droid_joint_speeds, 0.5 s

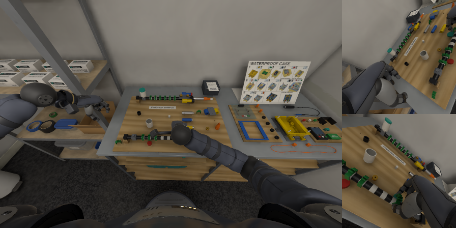R joints 32 18 -61 120 4 -102 64, 436 -23 82, 1 0 -100, 100 -2 1, 14, tips 15 27 124, 15 66 125, 6 45 63, -10 42 57, -22 41 51. L joints 31 78 -29 118 80 -60 4, 476 327 210, 1 0 -100, -87 50 0, 25, tips 15 -19 124, 15 -75 125, 6 -43 74, -10 -40 66, -22 -39 60. Torso joints 783. Base. Head 0 50. Camera 127 0 630, 64 0 -77, 0 -100 0

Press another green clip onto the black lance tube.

[-0.05, 0.01, -0.03, -0.08, -0.04, 0.11, 0.02, 1.00, 0.000, 0.000, 0.000, 0.000, 0.000, 0.000, 0.000, 0.000, 0.000, 0.000, 0.000, 0.000, 0.000, 0.000, 0.000, 0.00, 0.00, 0.00, 0.00, 0.00, 0.00, 0.00, 0.74, 0.000, 0.000, 0.000, 0.000, 0.000, 0.000, 0.000, 0.000, 0.000, 0.000, 0.000, 0.000, 0.000, 0.000, 0.000, 0.000, 0.000, 0.000, 0.000, 0.00, 0.00]
